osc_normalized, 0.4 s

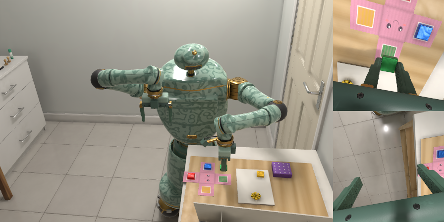R 453 -143 236, 0 0 -100, 0 100 0, 110. L 588 148 88, 0 1 -100, -100 5 0, 29. Base. Camera 1632 53 1005, -85 -11 -52, -9 99 -5

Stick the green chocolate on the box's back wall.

[0.000, 0.000, 0.000, 0.000, 0.000, 0.000, -1.00, 0.000, -0.004, -0.030, -0.009, -0.002, -0.011, 0.66, 0.000, 0.000, 0.000]
